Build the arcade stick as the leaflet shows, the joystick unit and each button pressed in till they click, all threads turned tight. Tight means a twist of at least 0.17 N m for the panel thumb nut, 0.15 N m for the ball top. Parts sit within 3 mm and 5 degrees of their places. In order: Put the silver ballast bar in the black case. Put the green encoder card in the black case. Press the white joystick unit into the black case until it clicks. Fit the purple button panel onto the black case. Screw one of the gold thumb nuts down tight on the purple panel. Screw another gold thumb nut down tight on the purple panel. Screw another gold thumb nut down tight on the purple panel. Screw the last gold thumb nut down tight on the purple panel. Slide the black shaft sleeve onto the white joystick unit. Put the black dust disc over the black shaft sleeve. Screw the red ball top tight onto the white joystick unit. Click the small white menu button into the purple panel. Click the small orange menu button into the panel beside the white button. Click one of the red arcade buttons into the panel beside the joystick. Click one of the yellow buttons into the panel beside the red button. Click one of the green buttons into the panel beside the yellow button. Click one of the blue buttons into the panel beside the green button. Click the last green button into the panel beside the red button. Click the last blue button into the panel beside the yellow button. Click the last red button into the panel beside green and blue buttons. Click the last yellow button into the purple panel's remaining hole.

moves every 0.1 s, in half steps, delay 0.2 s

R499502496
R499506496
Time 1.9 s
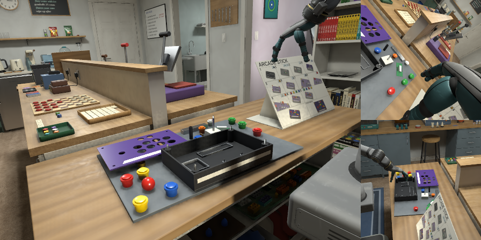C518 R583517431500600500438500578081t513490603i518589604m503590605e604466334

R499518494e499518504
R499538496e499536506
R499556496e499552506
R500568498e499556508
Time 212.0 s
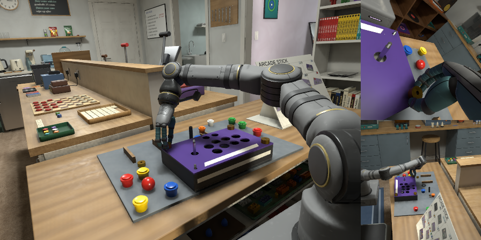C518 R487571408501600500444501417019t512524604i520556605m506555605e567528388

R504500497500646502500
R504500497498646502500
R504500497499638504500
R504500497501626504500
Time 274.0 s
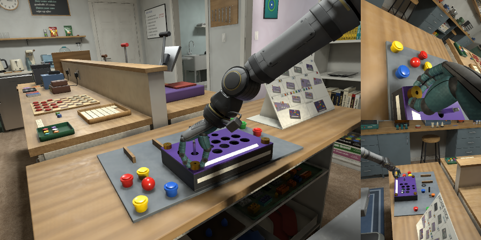C518 R506570376501600500407501537018t513524604i520555605m505554605e589484336

R500502500500570500500
R498502500500578500500
R498502502502592500500
R498502502504606501500
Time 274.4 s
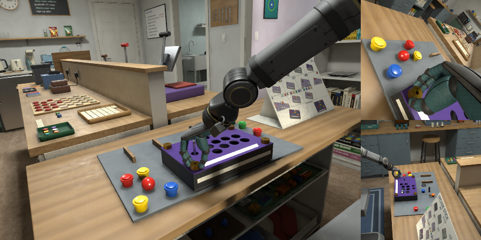C518 R506570376501600499424501564018t512524604i520555605m505555605e589484334

R498500502504620501500
R498500502504632499500
R498502502502642500500t503509498i499494499m500495498e407536514
R500502502500646500500
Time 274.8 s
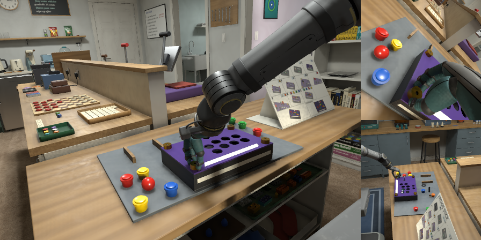C518 R505570376500600499479501598018t512524604i520555605m505554605e580486335

R500502502500640498500
R500502500500622498500
R500502500500596498500t502507498i500498499m500498499
R500502500500562498500t500501500i500499500m500499500
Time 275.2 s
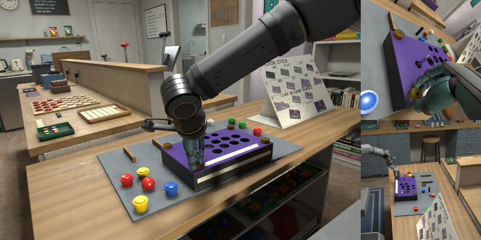C518 R505570376499600500551501586018t512523604i520553605m505554605e565493338

Rt500499500i500501500m500501500
Rt501498500i500502500m500501500
Rt501498500i500502500m500502500
Rt501497500i500503500m500502500
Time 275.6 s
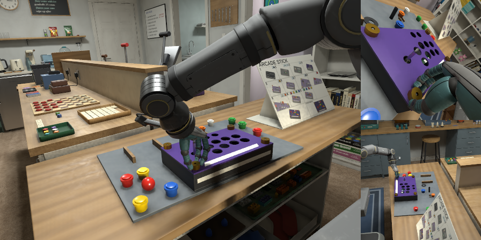C518 R505570376500600500572500569022t511521604i520555605m505556605e560497339

Rt500497500i500503500m500503500
hold
Rt500499500i500503500m500503500
R502502502500492500500t501500500
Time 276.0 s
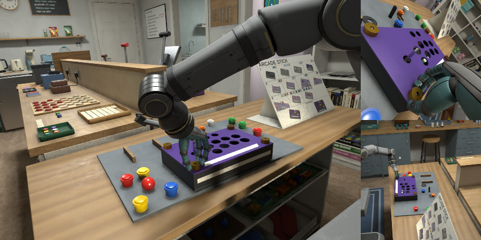C518 R505570376500600500572500569027t512518604i520558605m505558605e560497339

R502502502500480500500
R502502502500456500500
R502502500500434500500
R502500500500406500500
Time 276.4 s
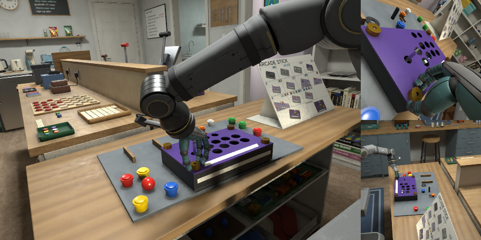C518 R505570376500600500566500575030t512518604i520560605m505560605e561496339

R502500500500384500500
R502500502500368500500
R502502502500362500500
R502502500500366500500
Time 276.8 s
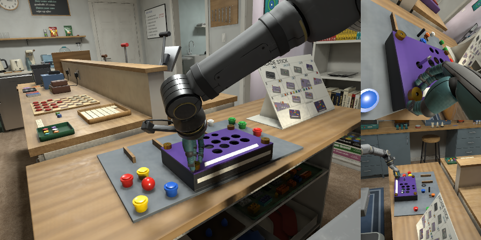C518 R505570376500600500515500599030t512518604i520560605m505560605e573489336

R502502500500374500500
R502502500500388502500
R502502500500398502500
R500500502500410502500
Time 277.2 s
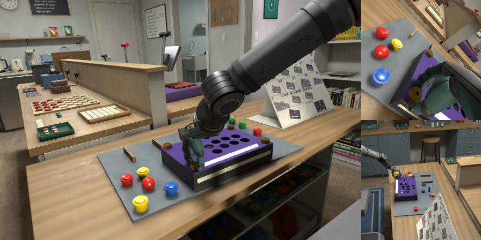C518 R505571375501600499448501585030t512518604i520560605m505560605e585485333

R501500504500420502500
R499500506500428502500
R499500506500430502500
R499500504500428502500
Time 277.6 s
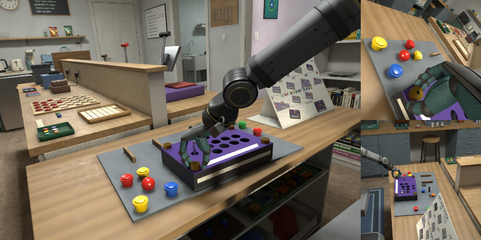C518 R506570375501600499415501553030t512518604i520560605m505560605e589484334

R498502502500422502500
R496500501501414504500
R496500501499402504500
R498500500499390504500
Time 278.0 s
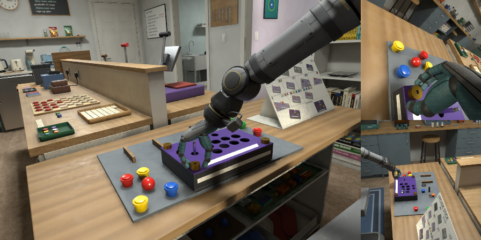C518 R506571376502600500401501516030t512518604i520560605m505560605e588485338

R498500502498376502500
R500502502500366502500e466546596
R502502502500360500500
R503504504500358500500i500499500m500499500
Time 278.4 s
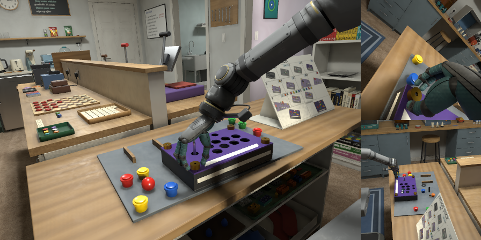C518 R505570375500600500407500463030t512518604i520560605m505560605e585487346

R505502505500370500500t500505500i500495500m500495500
R503504504498388500500
R503504504498420498500i500495500m500495500
R502504502500454498500t500501500i500497500m500497500
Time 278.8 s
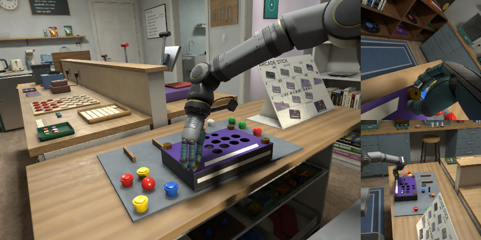C518 R505570376499600500464500407023t513521604i520557605m505557605e576499363

Rt500502499i499498499m500499499
Rt501506499i499496499m500497499
R502502500500516500500t501509498i499495498m500496498
R502502500500544500500
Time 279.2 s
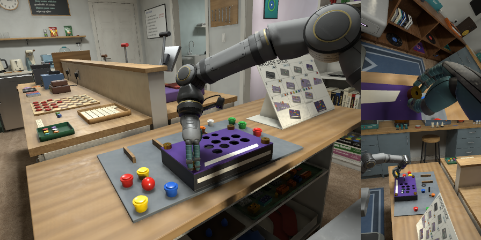C518 R505570376500600500484500401020t513523604i520556605m505555605e572503366

R502500500500580500500t501509498i499494499m500495499
R502500500500612500500
R500500500500632500500
R502502502500642502500m500497499
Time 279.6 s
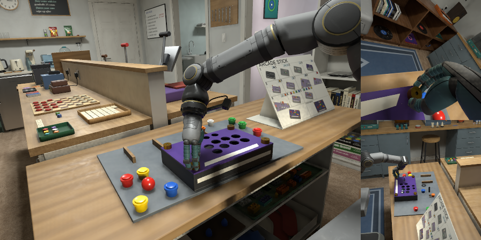C518 R505570376500600500460501409019t512523604i520555605m505554605e575500364

R502502502500642502500t502510497m500497498
R502502502500636502500t502511497
R502502502500624502500
R502502502500612500500
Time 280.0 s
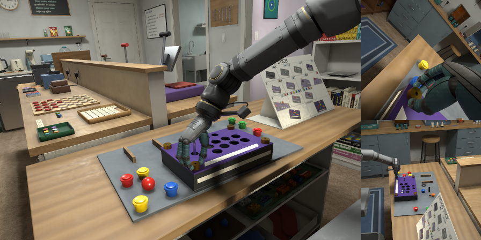C518 R505570376500600500408501461019t512523604i520554605m505554605e584489352

R502502502500598500500
R502502502500584502500
R500502500500576502500
R500502500500570502500
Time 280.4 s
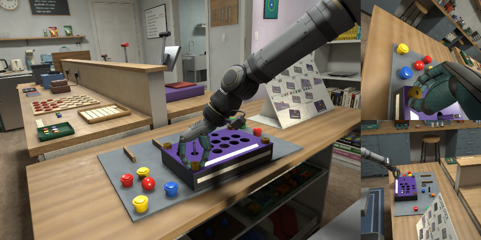C518 R506570376501600500403501526018t513524604i520555606m505555605e589484337

R500502500500568502500
R500502500500568500500
R500502500502576500500t501508498m500495499
R498502502502588500500
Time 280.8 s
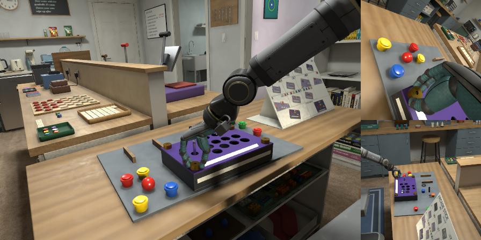C518 R506570376500600499420501559018t512524604i520555606m505555605e589484334

R498500502504602499500
R499500504504616499500
R499500504504630499500e426522507
R500502502504640499500
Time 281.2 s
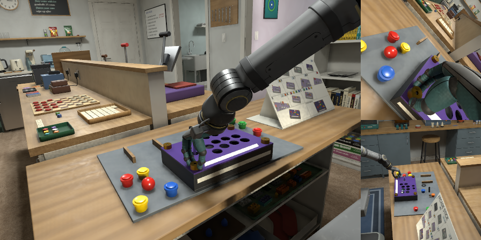C518 R505570376500600499459501591018t512524604i520555606m506555605e584485334

R500502502502644500500
R500502500502642498500t503510497
R500502500502626498500
R500502500502602498500t503507499i500497499m500497499
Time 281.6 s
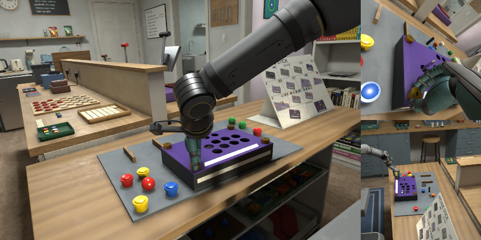C518 R505570376499600499533501594019t511523604i520554605m506554605e569491336

R502502500500568498500t501502500i500499500m500499500
R502502500500538498500t500499500i500501500m500501500
Rt500499500i500502500m500501500
R500502502t500498500i500502500m500502500
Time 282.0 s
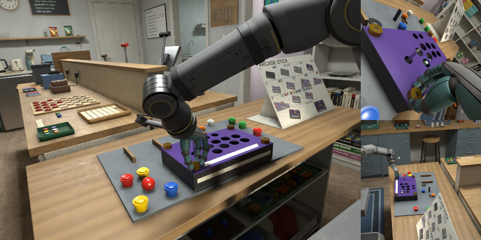C518 R505570376499600500571500570020t511522604i520555606m506555606e560497338

Rt500498500i500503500m500503500
Rt500496500i500504500m500504500
Rt501497500i500504500m500504500
Rt501499500
